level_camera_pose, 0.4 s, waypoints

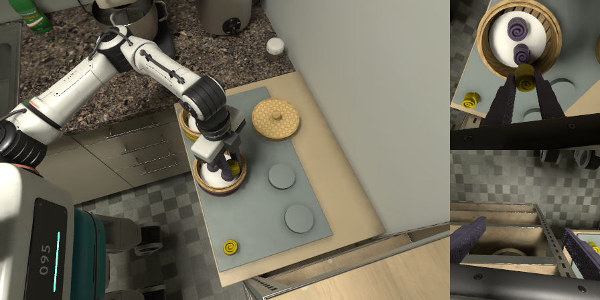R -67 555 -201, 0 100 0, -18 0 98, 128. L -3 634 242, 17 98 -12, 57 0 82, 31. Camera 754, -3 91 41, 100 3 0
R483639200500600500482500598128 L499658310517598488557500582031

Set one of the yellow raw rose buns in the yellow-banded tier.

L485656348517598488557500582031
